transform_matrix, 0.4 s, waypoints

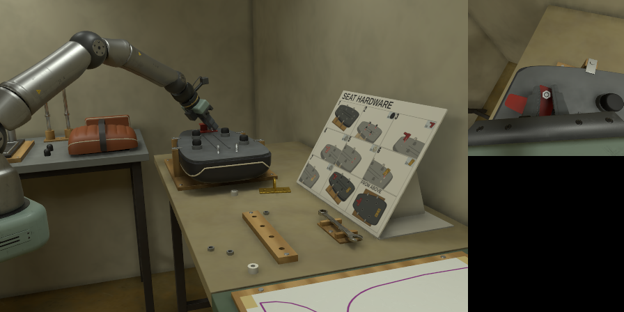R 853 124 122, 65 -9 -76, -14 -99 1, 19. Base. Camera -273 -1050 418, 70 67 -25, 68 -73 -4
matrix: 0.750 -0.136 0.648 0.853 -0.099 -0.991 -0.094 0.124 0.654 0.006 -0.756 0.122; gripper: 0.019
base: 0.000 0.000 0.000

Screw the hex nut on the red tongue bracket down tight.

matrix: 0.674 0.463 0.576 0.852 0.354 -0.886 0.299 0.125 0.648 0.003 -0.761 0.121
